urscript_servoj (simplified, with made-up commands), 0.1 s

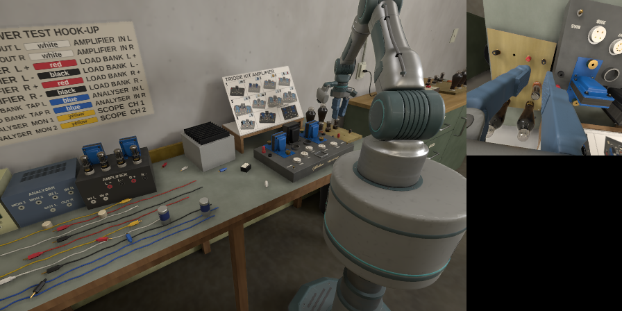R joints 57 46 88 1 46 -34, 373 -517 137, 1 1 -100, 40 91 1, 26. Torso joints 253. Base. Camera -43 697 589, 61 -62 -49, -74 -67 -7
servoj([0.9892, 0.7965, 1.5351, 0.0169, 0.8063, -0.5848])
rq_move(182)
set_torso([0.253])
set_base([0.000, 0.000, 0.0000])

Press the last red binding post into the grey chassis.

servoj([1.0262, 0.8805, 1.4697, 0.0017, 0.7863, -0.7208])
